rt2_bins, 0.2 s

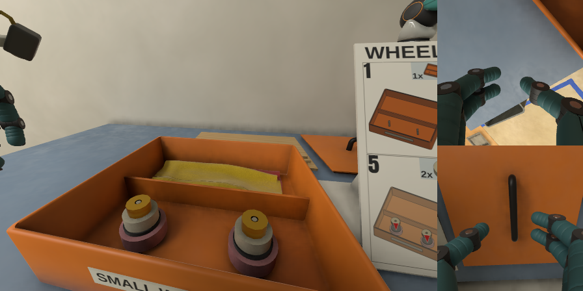R 348 -669 122, 1 1 -100, 76 -65 0, 50, tips 0 -34 146, 12 33 147, -12 33 147. L 477 96 141, 39 1 -92, -92 -1 -39, 23, tips 0 21 145, 12 -19 147, -12 -19 146. Base. Head -30 22. Camera 188 -46 215, 80 -46 -37, -50 -87 0

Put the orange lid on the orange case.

0 128 127 125 128 128 128 169 128 132 128 128 124 128 128 124 128 128 128 128 128 128 128 210 128 128 128 128 128 128 128 128 128 128 128 128 128 128
